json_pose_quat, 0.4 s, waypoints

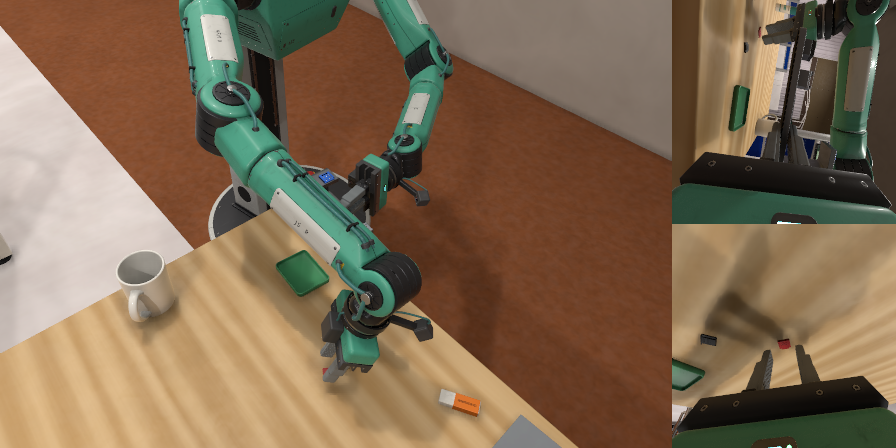R 693 -609 828, -27 -26 -93, 71 -71 0, 34. L 537 -392 902, -2 -100 -3, 0 -3 100, 11. Camera 969 -936 1573, -44 55 -71, 78 63 0
{"right": {"position": [0.693, -0.609, 0.828], "rotation": [0.071, 0.907, 0.376, -0.178], "gripper": 0.034}, "left": {"position": [0.537, -0.392, 0.902], "rotation": [0.696, 0.718, -0.006, -0.006], "gripper": 0.011}}

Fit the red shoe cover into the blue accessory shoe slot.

{"right": {"position": [0.695, -0.610, 0.813], "rotation": [0.068, 0.906, 0.379, -0.176], "gripper": 0.031}, "left": {"position": [0.537, -0.391, 0.905], "rotation": [0.700, 0.714, -0.008, -0.003], "gripper": 0.000}}
